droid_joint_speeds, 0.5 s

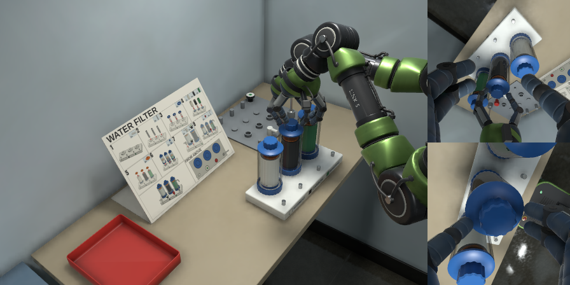R joints -12 31 63 11 -65 158, 671 -82 1029, -14 -8 -99, -83 -53 16, 55, tips 0 -37 145, 12 35 146, -12 35 146. L joints -25 14 111 -30 -98 -119, 546 48 1160, 10 -19 -98, 73 68 -5, 49, tips 0 34 146, 12 -33 146, -12 -32 147. Torso joints 833. Base. Camera 8 790 1774, 61 -52 -60, -68 -73 -6

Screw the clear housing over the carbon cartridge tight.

[0.05, 0.16, -0.27, 0.51, -0.66, -1.75, 0.55, 0.000, 0.000, 0.000, 0.000, 0.000, 0.000, 0.000, 0.000, 0.000, 0.00, 0.00, 0.00, 0.00, 0.00, 0.00, 0.61, 0.000, 0.000, 0.000, 0.000, 0.000, 0.000, 0.000, 0.000, 0.000, 0.000, 0.000, 0.000, 0.000]
